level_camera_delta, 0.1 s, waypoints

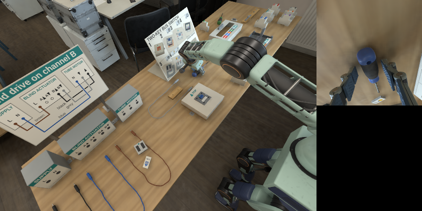R 183 717 736, 34 87 36, -74 0 68, 56. Base. Camera 743, -10 83 55, 99 12 0

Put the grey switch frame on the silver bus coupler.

R505442501500500500500 B499500500
